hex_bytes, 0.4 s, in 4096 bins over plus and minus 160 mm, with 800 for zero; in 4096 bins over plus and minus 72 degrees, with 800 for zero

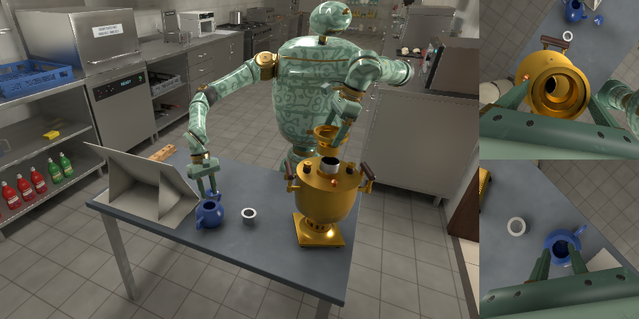R -110 647 819, 19 94 -28, -83 0 -56, 34. L 286 390 789, -26 97 1, 2 -1 100, 106. Base. Camera 788, 0 52 85, 100 0 0

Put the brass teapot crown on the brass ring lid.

800800800800800800B0F7A76D1852800800800230800800800
